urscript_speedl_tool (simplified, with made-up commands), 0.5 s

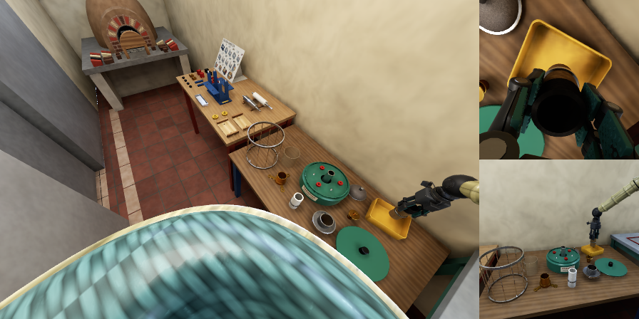R 815 758 278, 0 100 0, 85 0 -53, 46. Base. Camera 1620, 0 79 61, 100 0 0

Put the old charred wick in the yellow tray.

speedl(in_tool([-0.001, 0.001, 0.056, 0.00, 0.00, 0.00]), a=5)
rq_move(169)
set_base([0.000, 0.000, 0.000])
